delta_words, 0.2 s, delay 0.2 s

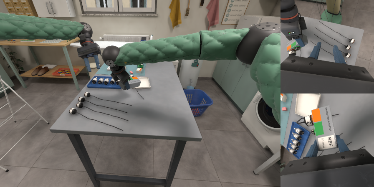R -87 361 618, 15 90 42, 60 25 -76, 55. L -251 273 633, 26 78 -56, -96 27 -7, 41. Camera 503, 0 57 82, 100 0 0

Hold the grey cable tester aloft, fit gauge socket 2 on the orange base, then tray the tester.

R right 30 down 8 away 69 tipaway 1 ccw 15 tipright 6 close 10 L left 9 up 2 away 2 tipaway 0
